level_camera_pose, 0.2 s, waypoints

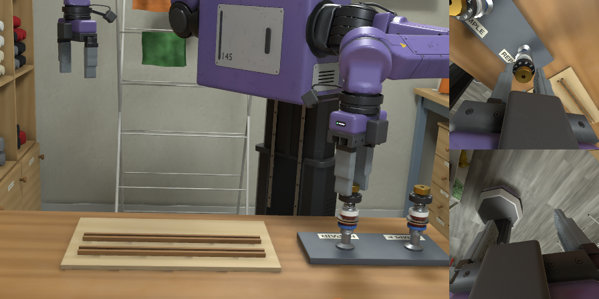R -349 201 1490, 0 100 0, -74 0 68, 94. L 224 294 957, 0 100 0, -71 0 -70, 36. Base. Camera 420, 1 25 97, 100 -5 0
R413550622500600500426500568094 L556574489500600500429500430036 B500500500

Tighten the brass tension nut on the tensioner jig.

L556574489500600500450500413036
